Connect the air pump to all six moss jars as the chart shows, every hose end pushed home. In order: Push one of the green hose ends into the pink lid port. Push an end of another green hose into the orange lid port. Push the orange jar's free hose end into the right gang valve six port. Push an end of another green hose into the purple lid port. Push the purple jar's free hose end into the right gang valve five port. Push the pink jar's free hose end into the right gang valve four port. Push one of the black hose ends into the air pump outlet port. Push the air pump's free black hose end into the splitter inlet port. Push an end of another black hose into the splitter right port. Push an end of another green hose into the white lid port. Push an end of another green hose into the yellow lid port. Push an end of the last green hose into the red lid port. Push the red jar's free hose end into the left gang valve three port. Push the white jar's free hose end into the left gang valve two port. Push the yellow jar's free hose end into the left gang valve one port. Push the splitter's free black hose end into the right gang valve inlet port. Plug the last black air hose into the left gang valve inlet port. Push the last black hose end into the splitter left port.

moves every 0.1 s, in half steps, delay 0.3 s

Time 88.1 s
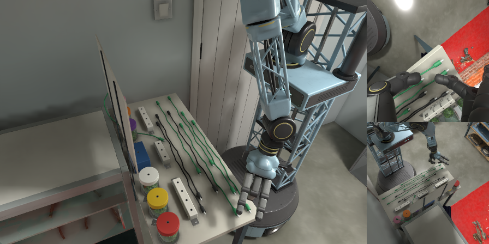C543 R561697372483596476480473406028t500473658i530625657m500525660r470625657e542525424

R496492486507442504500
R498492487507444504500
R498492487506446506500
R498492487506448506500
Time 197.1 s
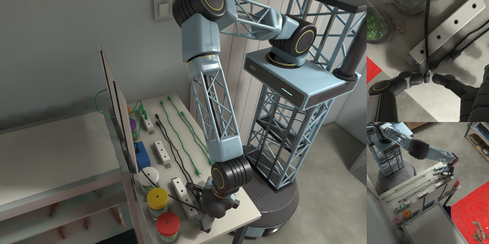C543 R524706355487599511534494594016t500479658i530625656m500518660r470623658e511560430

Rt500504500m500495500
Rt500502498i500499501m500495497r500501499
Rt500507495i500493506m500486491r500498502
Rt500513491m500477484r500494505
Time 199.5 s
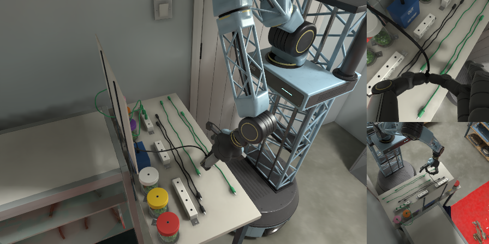C543 R526683402457585531557498582005t500483658i530594676m500512660r470607671e529527437

R485470632515514526500
R476474629518510529500
R455488590523502533500
R428510525528488535500
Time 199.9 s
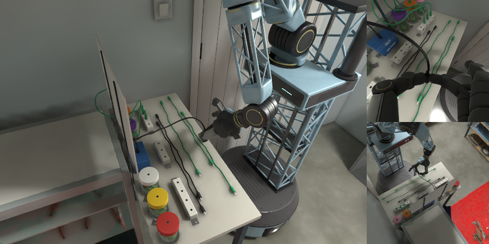C543 R525676430447572544566503575005t500484658i530594676m500512661r470607671e534521440

R409528463531478534500e469610403
R406540427530472531500
R408546416527470528500
R411550420523470527500
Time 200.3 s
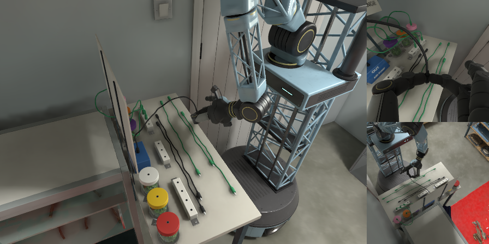C543 R515673448434553553565506576005t500484658i530594676m500512661r470607671e533527433

R417552432518474523500
R428552451513478519500
R441548468508484513500
R454540480505488510500
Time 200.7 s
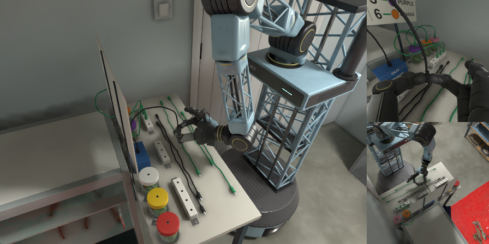C543 R496682433416529546549502587005t500484658i530594676m500512661r470607671e529549415

R468528489503492505500
R485516495501494503500
Rt500516490m500474482
Rt500513492i500497501m500478486r500499501
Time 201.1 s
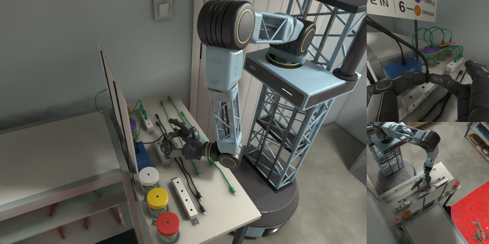C543 R483691425409517539539500592005t500484658i530594676m500512661r470607671e528565407

Rt500509494i500495502m500483490r500498501
Rt500508495i500498501m500485491r500499501
Ri500501500r500501499
hold
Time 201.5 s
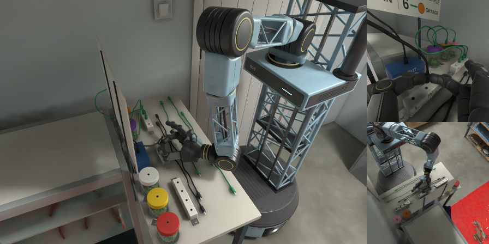C543 R481693424408516537537500593005t500484658i530594677m500512661r470607671e527567407

hold
Ri500501499r500498501
hold
Rr500496502
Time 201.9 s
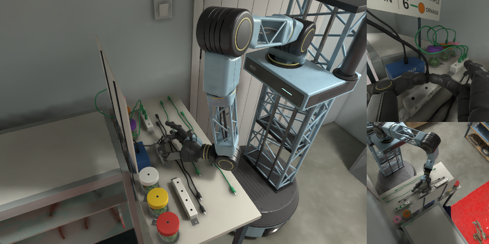C543 R481693424408516536537500593005t500483658i530593677m500512661r470605672e527567407

hold
Ri500501500r500497501
R499502502499500496500r500497501
R497508501496500486500r500496502
R497512501495500484500r500495502
R497508501t500509495m500484490
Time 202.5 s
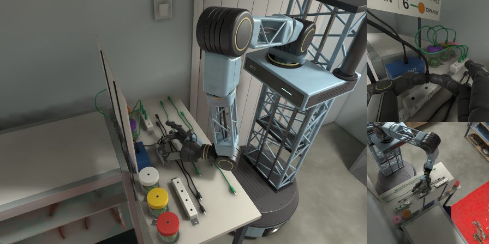C543 R481693424408516536537500593005t500483658i530594676m500512661r470601674e527567407

R500506500t500510494m500483489r500497501
R501504498
R500504500
R499506502
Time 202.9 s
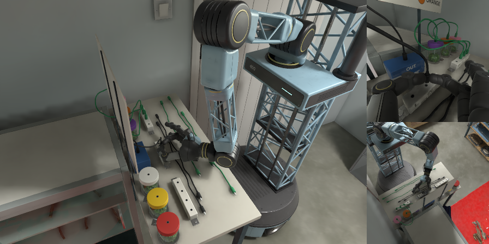C543 R480695425410524536537499593005t500483658i530595676m500512661r470595676e526564410

R500508500
R500508500
R500508500t500512493m500480487
Rt500513492m500478486
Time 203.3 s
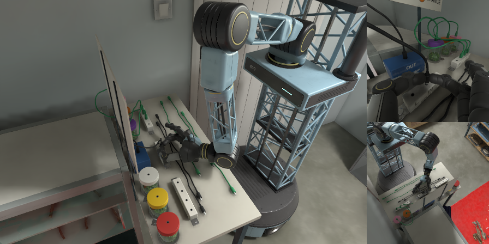C543 R481696424410524536537499593005t500483659i530595676m500512661r470595676e525565409

Rt500515491m500476484
Rt500516489m500473481
Rt500517489m500472480
R500504500
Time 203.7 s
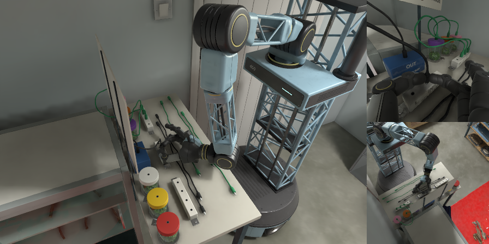C543 R480697424410524536537499593005t500483658i530595676m500512661r470595676e525566409

R500508500
R502512501
R502516501
R502518501
R500520500
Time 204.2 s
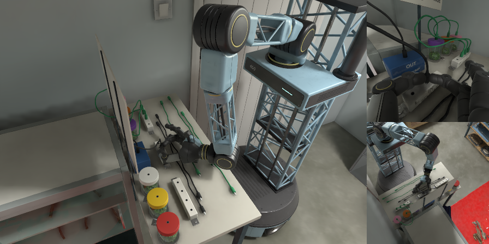C543 R480697424410524536537499593005t500484659i530595676m500512661r470595676e525567409

R500516500
R500518500
hold
hold
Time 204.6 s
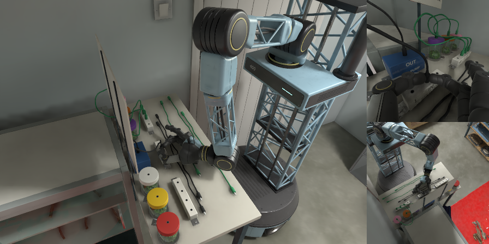C543 R481699424410524536537500593005t500483659i530595676m500512661r470595676e525568408

hold
hold
R500504500t500516490i500502499m500475483r500502499
R502496501t500505496i500513493m500489491r500513493
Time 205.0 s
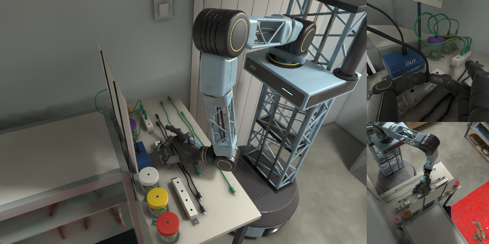C543 R481699424410523536537499593005t500483659i530595676m500512661r470595676e525569408

R503494499t500492499i500517491m500508498r500523487
R508490496t500486499i500522486m500517499r500527482
R520482484498498493500t500485500i500518487m500519501r500517488
R535476472496496486500t500490500i500513490m500512501
R547468453493494477500t500496501m500504501r500503497
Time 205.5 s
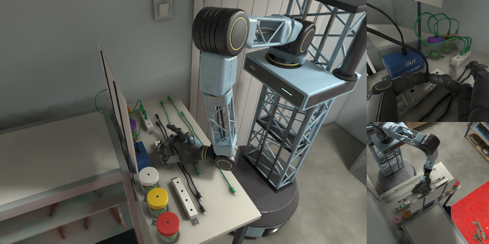C543 R481699424410524536537499593006t500482658i530605671m500512659r470607670e525568409

R553468436490490467500t500499500i500503497r500502498e516406541
R549470422489486456500
R542476419490486448500m500499500
R535480415489486444500
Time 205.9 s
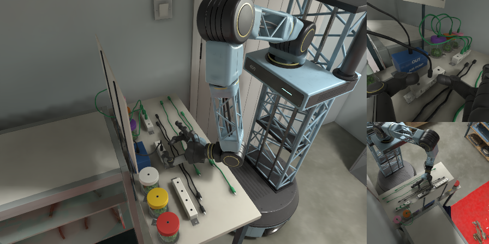C543 R487695418411533533534498594037t500469658i530624658m500529660r470623658e528558410

R533486414489486444500
R536492413490486442500
R538498412490488442500e477466568
R542504411490490442500e463492561
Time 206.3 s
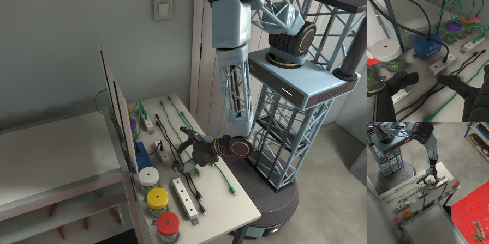C543 R497690401425563522524495597036t500469658i530624657m500529660r470624657e530538423

R544510412492492441500e449518552
R546518414492492442500e437542544
R544526420491494446500e428564537
R537536432492496455500e429580525
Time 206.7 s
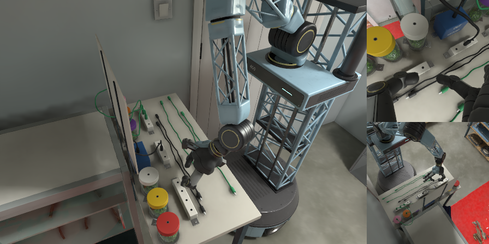C543 R506690383453588512514494599036t500469658i530624657m500529660r470624657e527531436

R531542445494498462500
R524544460497498472500
R515538473496498480500
R507524485
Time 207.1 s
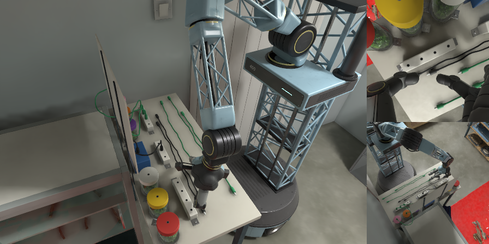C543 R516694367486599507508494600036t500469658i530624657m500529660r470624657e514542441

hold
hold
hold
R500512500
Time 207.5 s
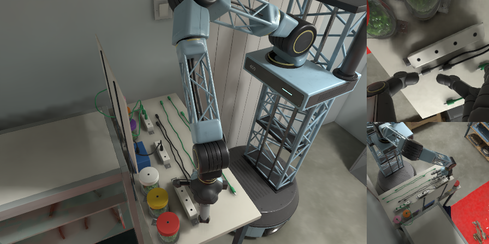C543 R520701360501600505506495600036t500469658i530624657m500529660r470624657e507555442

R502522501
R502526501502502501500
R500518500
R500512500
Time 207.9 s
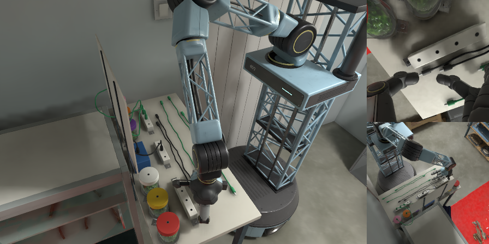C543 R520702360501600504506496600036t500469658i530624657m500528660r470624657e507555442

R500508500
hold
R502502501
hold
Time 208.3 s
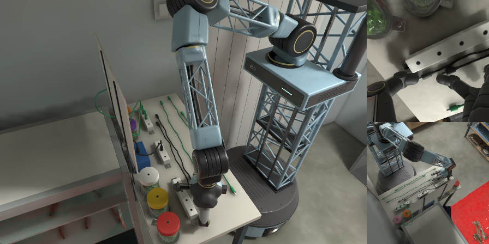C543 R520706360501600505507495600036t500469658i530624657m500528660r470624657e507558440

hold
hold
Rt500502500m500498500
Rt500505500m500495500
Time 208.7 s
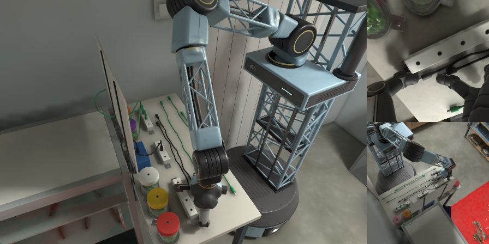C543 R520707360501600505507495600036t500469658i530624657m500528660r470624657e507558439

Rm500495500
Rt500504500m500495500
Rt500503500m500495500
Rt500503500m500495500
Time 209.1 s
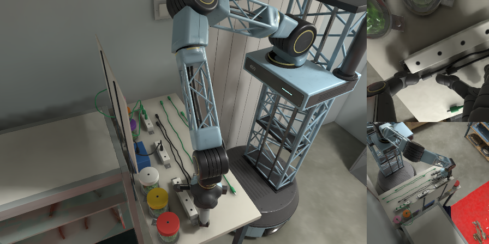C543 R520707360501600505507495600032t500470658i530624657m500526660r470624657e507558439

Rt500503500m500495500
Rt500504500m500495500
Rt500501500m500499500
Rt500505497i500498502m500491495r500497502
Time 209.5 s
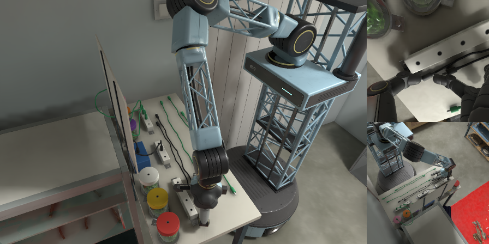C543 R520707360501600505507495600022t500474658i530624657m500520660r470624657e507558439

Rt500511493i500495504m500481488r500493506
Rt500515491i500493506m500476484r500493506
Ri500492506r500492506
Rt500516491i500492506m500473483r500492506
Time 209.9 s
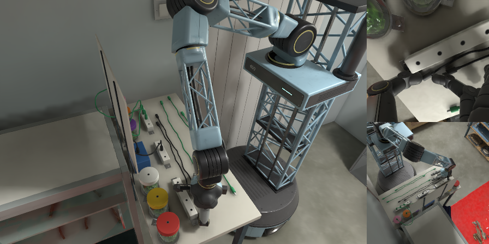C543 R520707360501600505507495600018t500476658i530624657m500518660r470624658e507558439

Ri500492506r500492506
Ri500492505r500492505
Rt500515492i500492505m500475485r500492505
R500498500t500512494i500492505m500480489r500492505
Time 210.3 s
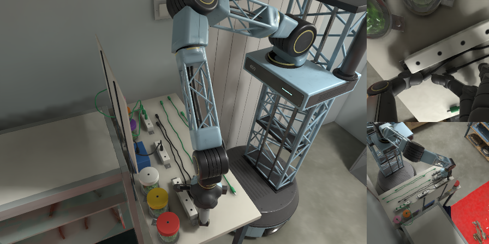C543 R520707360501600505507495600016t500477658i530615664m500517660r470614665e507558439

R509480505t500508496i500492505m500485492r500492505
R520462509t500509496i500492504m500486493r500492504
R540458518t500510496i500491504m500484492
R557470525i500492504
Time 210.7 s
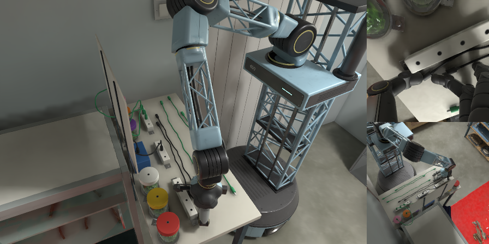C543 R520707360501600505507495600016t500477658i530606670m500517660r470605671e507558439

R559496526500500500500i500495502r500497501
R550518521i500498501r500497501
R535534516
R522534510
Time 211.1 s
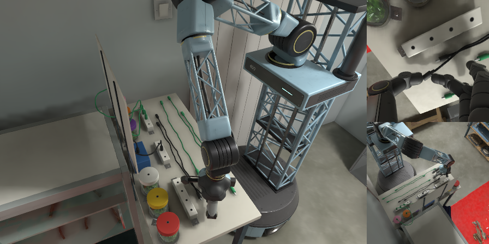C543 R528700364500600505507495600016t500478658i530596675m500517661r470597675e510550441

R509522505
R504508501
Rt500511494i500501500m500481489
Rt500513493m500478487
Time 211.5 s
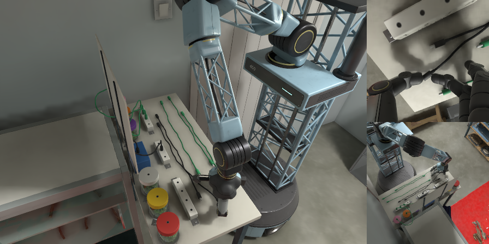C543 R536705367500600505507495600016t500478658i530594676m500517661r470595676e511551438

Rt500515492m500476485
Rt500516491m500473483
Ri500501499m500474483r500500501
R499502502t500510494i500511494m500483489r500510495
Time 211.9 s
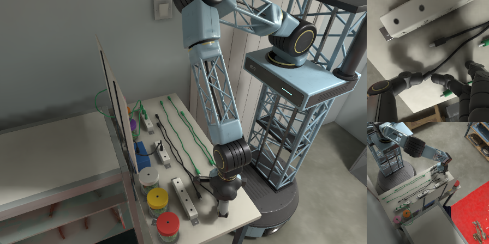C543 R536706367501600506506493600016t500478658i530595676m500517661r470596675e511552437

R499500502t500502498i500523486m500498496r500517490
Rt500498500i500521487m500505499r500522486
R500490500497504501500t500497500i500515489m500506499r500517488
R499476502498516499500i500510493m500506500r500512490
